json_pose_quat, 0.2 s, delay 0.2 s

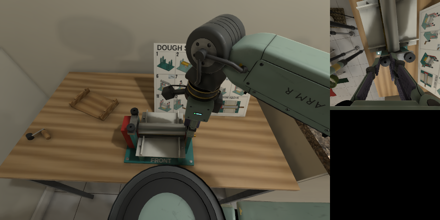R 448 -69 984, -1 0 -100, 98 -19 -1, 24. Base. Head 2 52. Camera 231 2 1340, 62 2 -79, 3 -100 0
{"arm": {"position": [0.448, -0.069, 0.984], "rotation": [0.003, -0.772, -0.635, 0.002], "gripper": 0.024}, "base": [0.000, 0.000, 0.000], "head": [0.027, 0.907]}

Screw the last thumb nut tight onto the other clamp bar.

{"arm": {"position": [0.448, -0.068, 0.983], "rotation": [0.000, -0.970, -0.241, 0.004], "gripper": 0.019}}
